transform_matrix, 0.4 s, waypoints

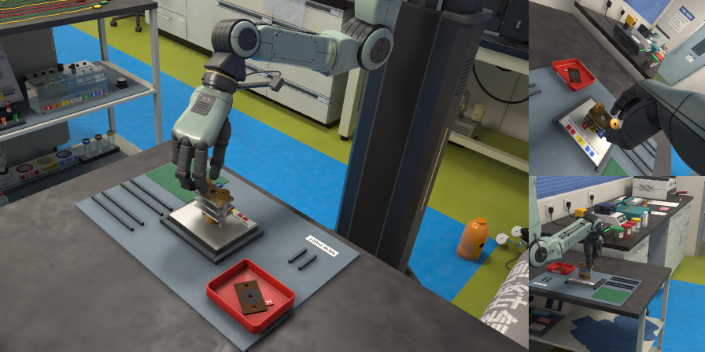R 580 -15 115, 0 0 -100, 95 31 0, 30, tips 23 34 148, 31 83 150, 8 83 149, -13 48 80. Base. Camera 1066 584 641, -61 -56 -56, -71 70 8
matrix: -0.312 0.950 0.002 0.580 0.950 0.312 -0.001 -0.015 -0.002 0.002 -1.000 0.115; gripper: 0.030; thumb: 0.023 0.034 0.148; index: 0.031 0.083 0.150; middle: 0.008 0.083 0.149; ring: -0.013 0.048 0.080
base: 0.000 0.000 0.000

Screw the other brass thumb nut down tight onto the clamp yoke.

matrix: -0.770 0.638 -0.002 0.578 0.638 0.770 0.002 -0.018 0.003 0.001 -1.000 0.115; gripper: 0.034; thumb: 0.020 0.030 0.148; ring: -0.013 0.049 0.079
